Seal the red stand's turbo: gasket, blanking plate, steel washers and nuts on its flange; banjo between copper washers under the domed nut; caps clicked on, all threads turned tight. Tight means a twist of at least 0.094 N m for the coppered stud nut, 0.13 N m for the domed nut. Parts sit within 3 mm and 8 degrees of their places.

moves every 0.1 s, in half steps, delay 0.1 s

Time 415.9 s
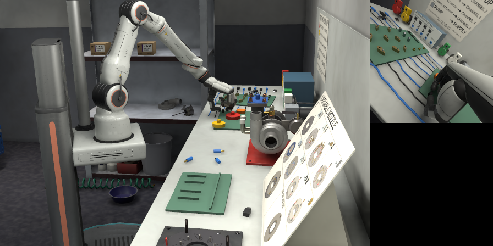C517 R548654789505600499600495503007t524547654i525587657m509561605r486557594l469556585e452527728

hold
R500498498
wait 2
Rt501501500i501494500
hold
Rt501501500i501494499
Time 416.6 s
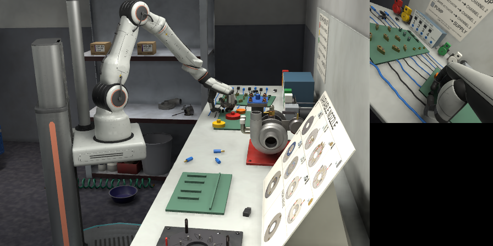C517 R548655789506600499600495503004t524547654i525584657m509561605r486557594l469556585e453527729

Rt500503500i501494499
Rt500504500
Rt500504500i500495500
Rt500501499i500499499l501500499
Rt500503498i500497498m500501497r500500497l501500497
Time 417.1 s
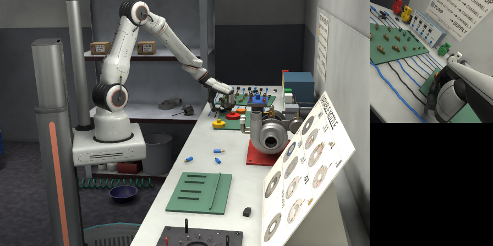C517 R548655789506600499600495503000t524550655i526579657m509561605r486557594l469556585e453527729

Rt501505497i501495496m500500495r500500496l501501496
Rr500500496l501501496
R500496498t501506498i501494498m500500495r500500496l501501496
R500492498m500500496r500500496l501501497
R500486498m500500496r500501496l500501497
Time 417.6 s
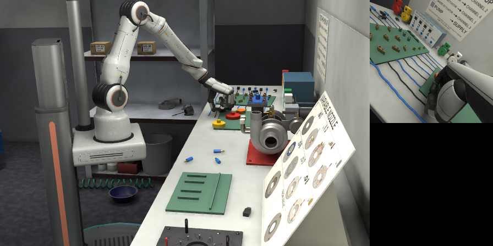C517 R548655789505600499600495503000t524550654i526578656m509562599r486557588l470557580e453527729

R498484498m500500496r500501496l500501497
R498484498
R498484498m500500496r499501496l500501497
R500488498m500501496l500501497
hold
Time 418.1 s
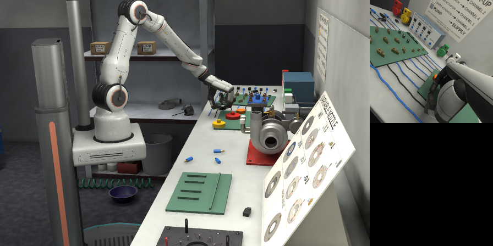C517 R548651789506600499600494503000t524550654i526578657m509562592r486559582l469559574e451526727

Rm500502498r500502498
hold
hold
R504484478
R512468456
R521448430
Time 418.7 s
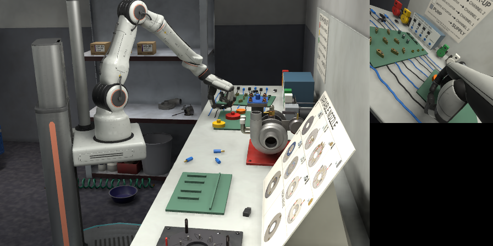C517 R548650788506600499600495503000t524550654i526578657m509564589r486560580l469559573e450525726

R525438414
R529432402
R531432400
R533432396
R531436396498502500500
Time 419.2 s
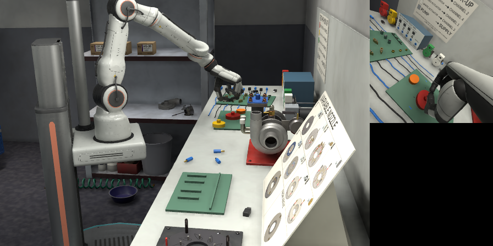C517 R556634765506600500600494503000t524550654i526578657m509564589r486560580l469559573e442521713

R531438396
R533440392498502500500
R535444392
R533448392
R533448390
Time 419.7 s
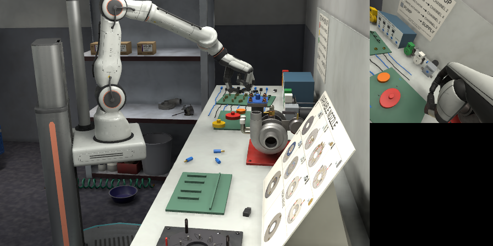C517 R565618736505600500600495502000t524550654i526578657m509564589r486560580l469559573e434519706

R533452388
R535458388498502500500
R535460386
R535464386
R535468384
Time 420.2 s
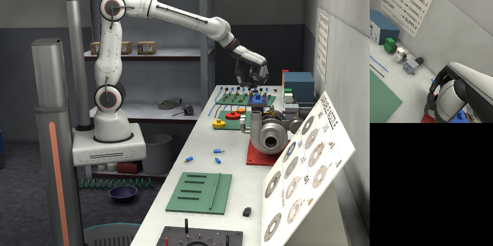C517 R574606706505600500600495501000t524550654i526578657m509564589r486560580l469559573e437520703

R535474384
R535478382
R537484382498502498500
R537490382
R535496382
